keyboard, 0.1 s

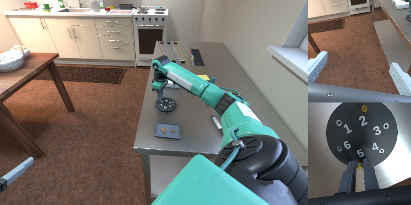R 36 545 703, 1 100 1, -44 1 -90, 14. L -377 353 218, 11 38 92, 93 29 -23, 110. Camera 586, 0 64 77, 100 0 0

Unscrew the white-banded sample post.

R> x7
